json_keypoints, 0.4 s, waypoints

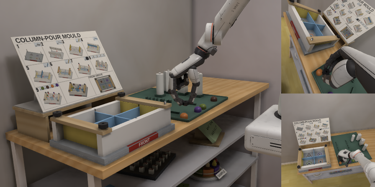R 515 -49 85, -6 -5 -100, 87 49 -7, 20, tips 21 45 176, 33 89 178, 8 84 177, -14 59 80, -31 59 73. Base. Camera -125 1073 426, 60 -77 -23, -79 -61 -4
{"arm": {"points": [522.3, -43.5, 204.4, 497.9, -59.0, 86.2, 532.8, -39.1, 83.2], "thumb": [21.2, 45.0, 176.4], "index": [33.4, 88.6, 178.0], "middle": [8.3, 84.4, 177.2], "ring": [-13.8, 58.7, 80.4], "little": [-30.9, 58.7, 73.0]}, "base": [0.0, 0.0, 0.000]}

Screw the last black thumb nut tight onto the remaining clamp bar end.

{"arm": {"points": [518.1, 3.8, 233.4, 505.8, -10.0, 114.2, 522.7, 8.5, 112.9], "thumb": [24.2, 71.8, 167.9], "index": [31.8, 74.9, 173.9], "middle": [7.8, 73.7, 172.8], "ring": [-14.7, 60.3, 79.1], "little": [-30.3, 58.4, 73.1]}, "base": [0.1, -0.1, 0.000]}
